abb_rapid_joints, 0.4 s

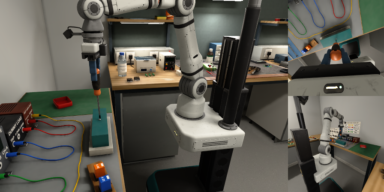R joints -21 14 87 0 79 35, 529 184 266, 0 0 -100, -24 -97 0, 31. Torso joints 425. Base. Camera 478 882 481, -17 -90 -39, -98 17 2
MoveAbsJ [-21.3,14.0,86.9,0.1,79.1,35.0], vmax, fine, tool0;
g_MoveTo 30.8;
Set_torso [425.1];
Set_base [0.0,0.0,0.0];

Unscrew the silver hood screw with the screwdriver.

MoveAbsJ [-21.3,13.7,87.3,0.0,78.8,91.9], vmax, fine, tool0;
g_MoveTo 21.1;
